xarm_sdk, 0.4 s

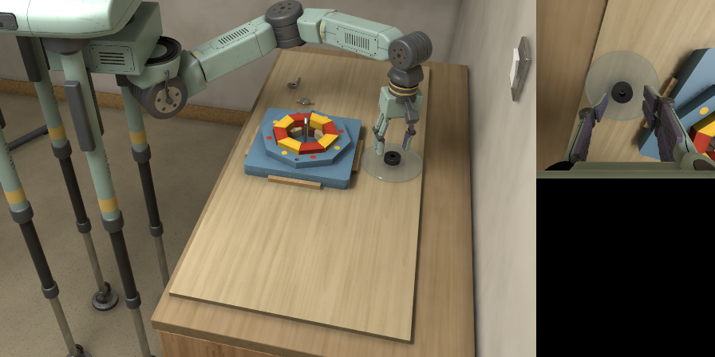R 789 -25 932, -1 0 -100, -97 -26 1, 56. Base. Camera 616 -1156 1771, -8 76 -65, 99 11 0
arm.set_servo_cartesian([788.5, -25.3, 932.4, 179.2, -0.1, -75.1])
arm.set_gripper_position(395)
base.move(0.0, 0.0, 0.0)

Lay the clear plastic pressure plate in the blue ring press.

arm.set_servo_cartesian([793.0, -21.9, 924.8, 179.8, -0.1, -75.2])
base.move(-0.2, 0.0, 0.0)
